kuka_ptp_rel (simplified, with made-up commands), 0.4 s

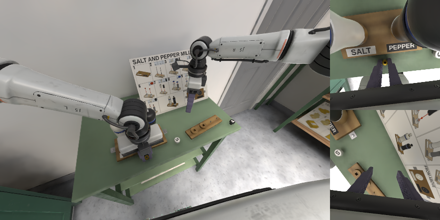R joints 108 38 -113 87 -75 79 -19, 518 -221 86, 0 0 -100, 90 -43 0, 72. L joints 109 11 -118 115 -82 61 -71, 332 20 13, 0 0 -100, 21 -98 0, 16. Torso joints 358. Base. Camera 148 -17 468, 68 -14 -72, -21 -98 0

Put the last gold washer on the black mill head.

L: PTP_REL {A1 4.03, A2 2.04, A3 4.93, A4 0.28, A5 6.06, A6 4.69, A7 -2.64}
L: GRIP(9.7)
